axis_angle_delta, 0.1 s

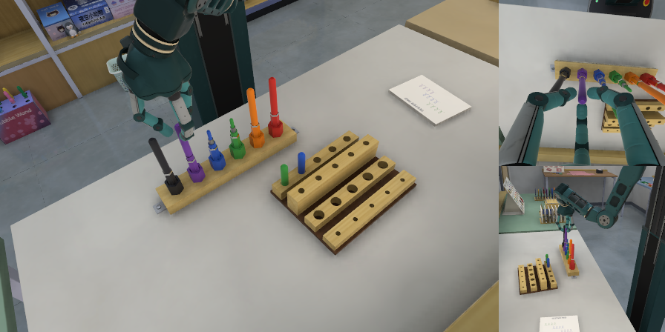R 316 -301 170, 0 0 -100, 48 88 0, 21, tips 0 -19 152, 16 9 152, -16 9 152. Camera 746 -411 546, -56 31 -77, 59 80 -11

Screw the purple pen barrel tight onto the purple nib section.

position: -0.1 0.1 0.1; rotation: 0.00 -0.01 1.00 28.1; gripper: 2.1; thumb: 0.0 0.0 0.0; index: 0.0 0.0 0.0; middle: 0.1 0.0 0.0
